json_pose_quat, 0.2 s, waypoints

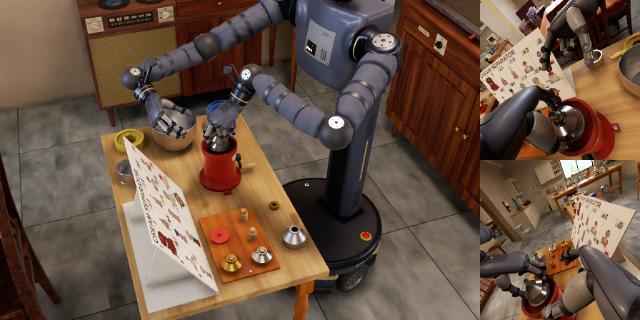R 610 -45 222, -66 56 -50, 65 76 0, 89, tips 15 -5 124, 23 99 125, 6 99 125, -10 40 66, -21 39 59. L 529 24 174, 1 -4 -100, -100 0 -1, 50, tips 15 -14 124, 23 -80 125, 6 -79 125, -10 -42 56, -22 -42 51. Base. Camera 1229 1145 1228, -43 -62 -66, -82 57 0
{"right": {"position": [0.610, -0.045, 0.222], "rotation": [0.471, -0.297, -0.812, -0.173], "gripper": 0.089, "thumb": [0.015, -0.005, 0.124], "index": [0.023, 0.099, 0.125], "middle": [0.006, 0.099, 0.125], "ring": [-0.010, 0.040, 0.066], "little": [-0.021, 0.039, 0.059]}, "left": {"position": [0.529, 0.024, 0.174], "rotation": [0.010, 0.708, -0.706, 0.017], "gripper": 0.050, "thumb": [0.015, -0.014, 0.124], "index": [0.023, -0.080, 0.125], "middle": [0.006, -0.079, 0.125], "ring": [-0.010, -0.042, 0.056], "little": [-0.022, -0.042, 0.051]}, "base": [0.000, 0.000, 0.000]}

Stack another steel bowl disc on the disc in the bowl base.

{"right": {"gripper": 0.088, "thumb": [0.015, -0.004, 0.124]}, "left": {"position": [0.529, 0.025, 0.161], "rotation": [-0.019, 0.708, -0.706, -0.006], "gripper": 0.035, "thumb": [0.016, -0.023, 0.123], "index": [0.023, -0.074, 0.125], "middle": [0.006, -0.075, 0.124], "ring": [-0.011, -0.042, 0.056]}}
